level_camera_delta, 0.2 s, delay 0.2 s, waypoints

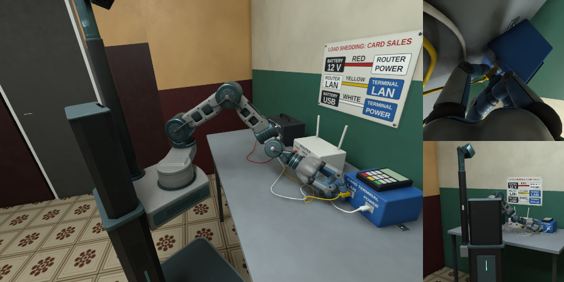R 401 441 520, 70 37 -62, 27 -93 -25, 4, tips 0 -23 159, -22 0 96, 0 0 148, 16 0 128. Base. Camera 497, -4 39 92, 99 10 0

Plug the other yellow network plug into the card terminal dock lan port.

R510499501501500500496t500514491i499500501m500489494r503500497 B500500500
